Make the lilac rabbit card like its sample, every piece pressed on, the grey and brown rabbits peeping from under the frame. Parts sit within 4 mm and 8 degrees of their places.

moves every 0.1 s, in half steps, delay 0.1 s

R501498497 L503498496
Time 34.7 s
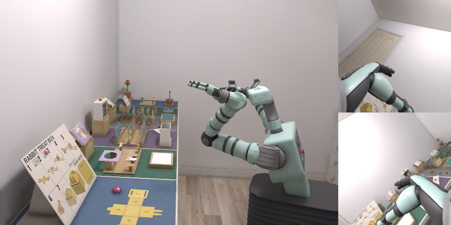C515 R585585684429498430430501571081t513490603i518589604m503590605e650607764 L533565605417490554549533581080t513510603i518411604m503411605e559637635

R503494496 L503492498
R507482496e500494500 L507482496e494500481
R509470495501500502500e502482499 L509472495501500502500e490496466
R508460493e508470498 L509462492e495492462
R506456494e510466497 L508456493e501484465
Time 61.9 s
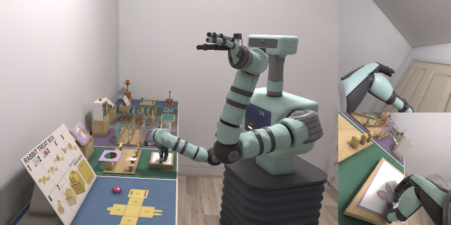C515 R500676645501600502533498594021t515517591i515562592m504539592e562655616 L523511462401490488485532593080t513510603i518411604m503411605e550597491

Rt500499500i500501500m500501500
Rt499498500i500502500m500501500
Rt499498500i500503500
Rt499497500i500503500m500501501
Rt500497500i499502500m500497489
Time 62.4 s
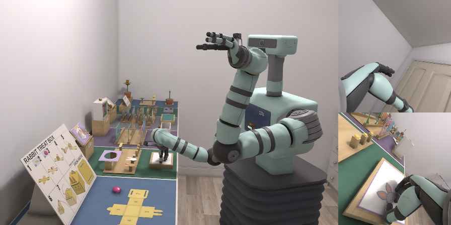C515 R500676645501600502534498594024t514515591i515564592m504538591e563655616 L523511462401491488485533593080t513510603i518411604m503411605e550597491

Rt499497500m500497480
Rt499497500m501496481
Rm500498492
Ri499501500m500499497
Rm500500499
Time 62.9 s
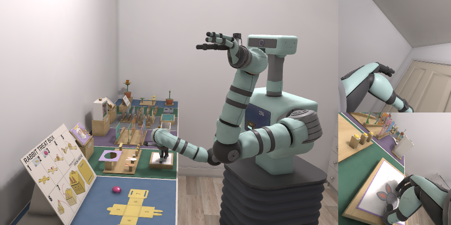C515 R500676645501600501534498594024t513514591i513565591m505534571e563655616 L522511462401491488485533593080t513510603i518411604m503411605e550597491

hold
R502498499
R502494499
R502488499t499498500
R502482499
R502482499
Rt501499500
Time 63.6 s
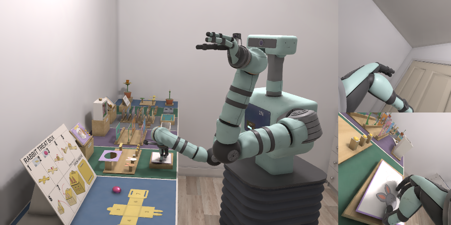C515 R500674645501600501533498594026t513512591i513566591m505534571e562654615 L522511462401491488485533593080t513510603i518411604m503411605e550597491

Rt501500500
hold
hold
Rt501501500
hold
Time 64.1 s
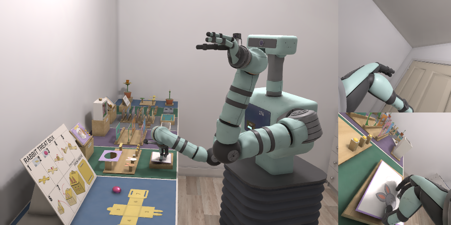C515 R500673645501600501533498594026t514512591i513566591m505534571e562654615 L522511462401491488485533593080t513510603i518411604m503411605e550597491

R503498501
R503500501
R501502502
R502504503t500501500
R502504503
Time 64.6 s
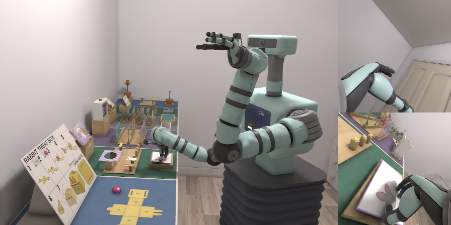C515 R500674645501600502534498594025t514513591i513566591m505534571e562655615 L522511462401491488485533593080t513510603i518411604m503411605e550597491

R502504503
hold
hold
R503498501
R504500500t499502499
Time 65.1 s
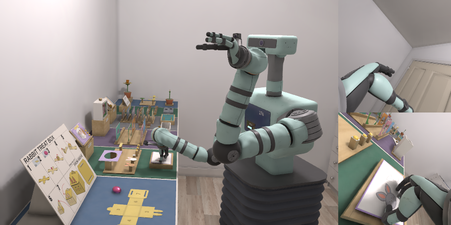C515 R500675646501600502533498594025t514512591i513566591m505534571e562655616 L522511462401491488485533593080t513510603i518411604m503411605e550597491

hold
R503500501
R503500501
R504500503
R504500503
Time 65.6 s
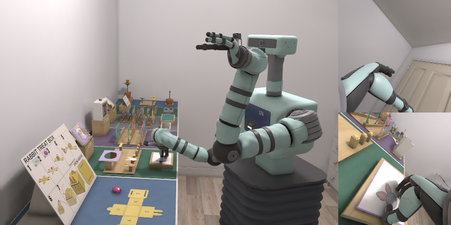C515 R500676645501600502533498594024t514513590i513566591m505534571e563655616 L522511462401491488485533593080t513510603i518411604m503411605e550597491

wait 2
R503500501i500499500
Rt499501500i501499500
R502500499
R501500497
hold
R501500497t498500500
R502500495
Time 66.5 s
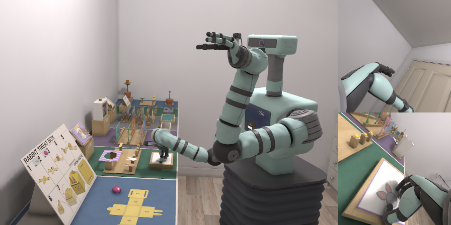C515 R500676645501600502534498594023t514514590i514565591m505534571e563655616 L522511462401490488485533593080t513510603i518411604m503411605e550597491

hold
R500498496t498498501i499500501
Rt499498501
Rt499497501
R503500496
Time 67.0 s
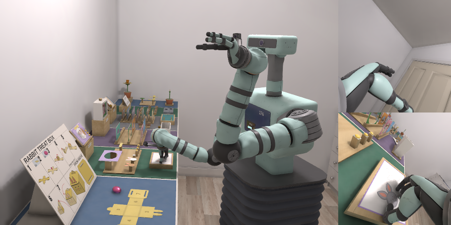C515 R499676644501600502534498594022t513515590i514565591m505534571e563655615 L522511462401491488485533593080t513510603i518411604m503411605e550597491

Rt500497501
Rt500497500
hold
R501496502
R501492502t502498500
R502486499t501500500m500500499
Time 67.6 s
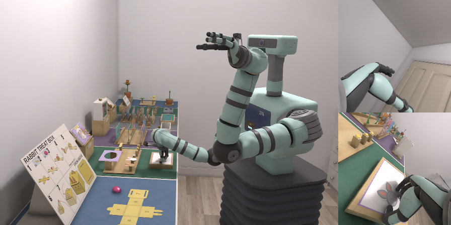C515 R499676644501600501533498594026t513511591i513565592m505534571e563655615 L522511462401491488485533593080t513510603i518411604m503411605e550597491

R502482499t500502500m500501495
R503486501m500501494
Rm500501496
Rm500501497
Rm500501497
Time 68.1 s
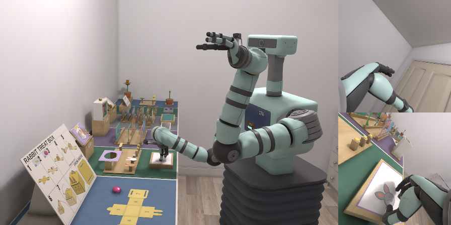C515 R500673644501600501533498594025t513513591i513565592m505536564e562654614 L522511462401491488485533593080t513510603i518411604m503411605e550597491

R499496498
R488488491500498500500t500501500
R472478483500494500500
R452480472500490500500
R433484459500486500500
R426484454500486500500
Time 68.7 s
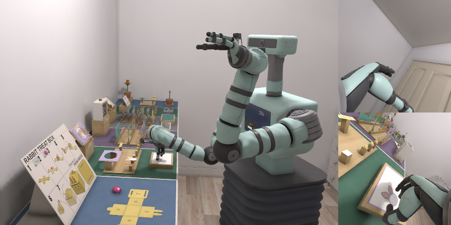C515 R491670639501600502528498596024t513514591i513565592m505536563e553650612 L523511462401491488485533593080t513510603i518411604m503411605e550597491

R426486454499486503500
R426486454499484503500e444460490
R426486454498484501500e443452484
R426484454499484503500
R433488458499486503500
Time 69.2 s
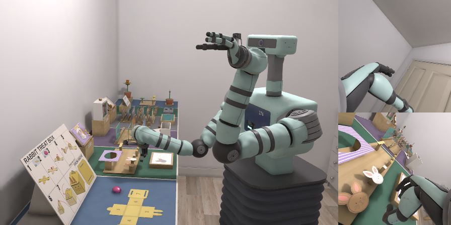C515 R469667626501600502514498599024t513514591i513565592m505536562e537638609 L522511462401491488485533593080t513510603i518411604m503411605e550597491

R452504472499490503500
R476516486499494503500
R492512493
hold
hold
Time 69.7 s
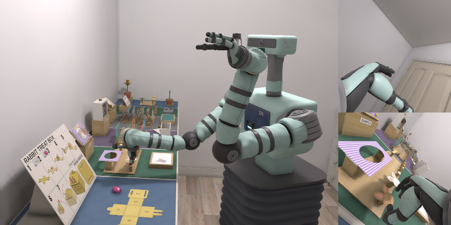C515 R460669620500600502508498600024t513514591i513565592m505536562e532633610 L522511462401491488485533593080t513510603i518411604m503411605e550597491

hold
R501508502
R501518502
R503514501
R503508501
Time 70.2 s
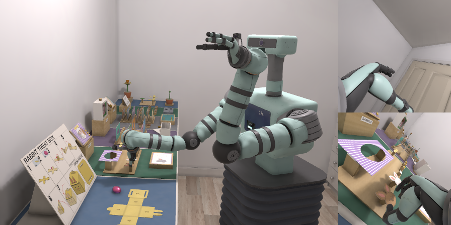C515 R460672620500600502508498600024t513514591i513565592m505536562e532633611 L522511462401491488485533593080t513510603i518411604m503411605e550597491

hold
hold
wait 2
Rt500502500i500497500
Rt501504500i501495500
Ri501495500
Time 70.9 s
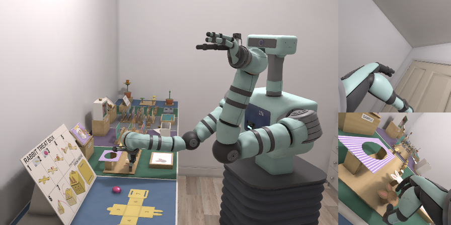C515 R460673620500600502508498600021t513516591i513563592m505536562e532633611 L522511462401491488485533593080t513510603i518411604m503411605e550597491

Ri501495500
Rt500500499i500499499
Rt499501499i500498498m501500497
R503498501
Rt500503499i500497499
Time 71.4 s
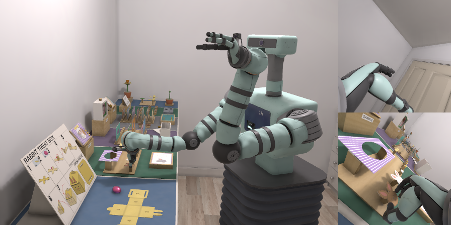C515 R460673620500600502508498600018t514517590i514558590m505536560e532633611 L522511462401491488485533593080t513510603i518411604m503411605e550597491

Rt500503500m500500497
hold
Rm500500497
Ri501496499
Rm500500498
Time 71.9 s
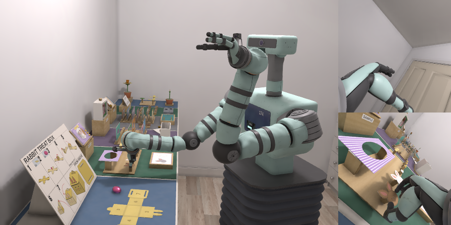C515 R460673620500600502508498600017t514518590i514559591m506536557e532633611 L523511462401491488485533593080t513510603i518411604m503411605e550597491

hold
hold
hold
hold
R501496502
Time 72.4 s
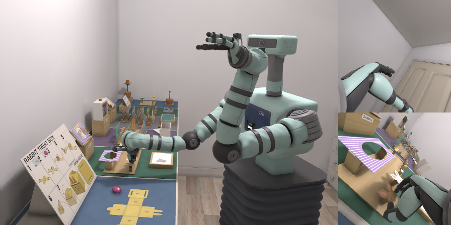C515 R460673620500600502508498600017t514518590i514559591m505536555e532633611 L523511462401491488485533593080t513510603i518411604m503411605e550597491

R501494502
hold
R503494501
hold
R503494501
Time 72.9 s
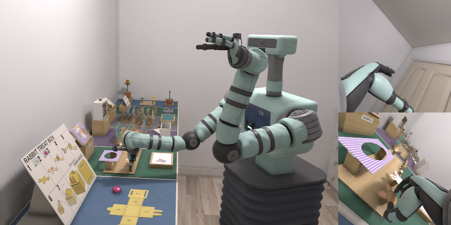C515 R460672620500600502508498600016t514518591i514558591m505536555e532633610 L522511462401491488485533593080t513510603i518411604m503411605e550597491

hold
R503494501
hold
R501494502m500501499
Ri500499500
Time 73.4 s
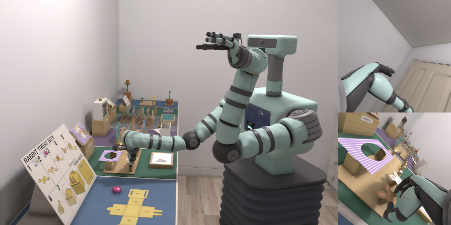C515 R460672620500600502508498600015t514519591i515556590m505536555e532633610 L522511462401491488485533593080t513510603i518411604m503411605e550597491

R503494501
R503494501t500503499i500497500
R503494501
R503490501
R503488501m500500501
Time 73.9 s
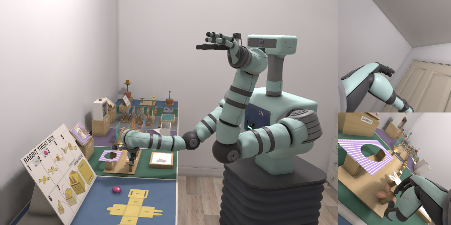C515 R460671620500600502508498600011t514522590i515554591m505537555e532633610 L522511462401491488485533593080t513510603i518411604m503411605e550597491

R503490501
Rt500499500i500501500m500500502
Rt500499501m500499503
hold
R504496503t500499501m500500503
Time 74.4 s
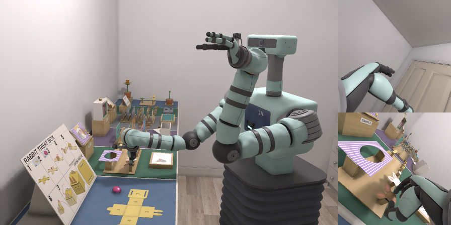C515 R460670620500600502508498600012t514521590i515555591m505537557e532633610 L522511462401491488485533593080t513510603i518411604m503411605e550597491

R517490518
R533486534500498500500m500500502
R550486552500492500500
R561490564500484500500i500500501m500500501e556558542
R567494570502478499500m500500501e562560557
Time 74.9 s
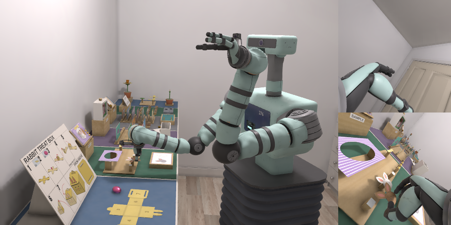C515 R470667631499600501501499600013t514520591i515555591m505537560e542643615 L522511462401491488485533593080t513510603i518411604m503411605e550597491

R568498572501474497500e566554564
R568500572501472497500m500500501
R568500572500472500500
R568500572500472500500
R568500572502474499500e574518582
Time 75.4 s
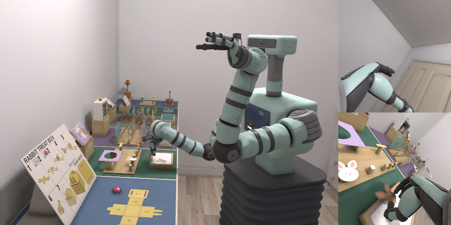C515 R489668651499600502474498597013t514520591i515555592m505537561e563656634 L522511462401491488485533593080t513510603i518411604m503411605e550597491

R562504566502476499500e573508585
R553510557499478498500e569500578
R534520536499488498500
R514526513500496500500
R504516503
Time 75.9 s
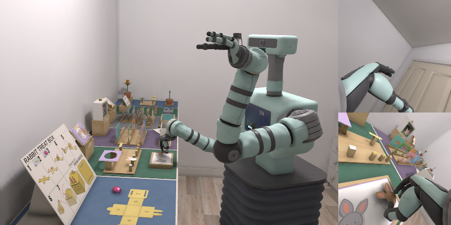C515 R500672663499600502459498591013t514520591i515555592m505537561e579656651 L523511463401490488485533593080t513510603i518411604m503411605e550597491

R502504499
R502498499
hold
hold
hold
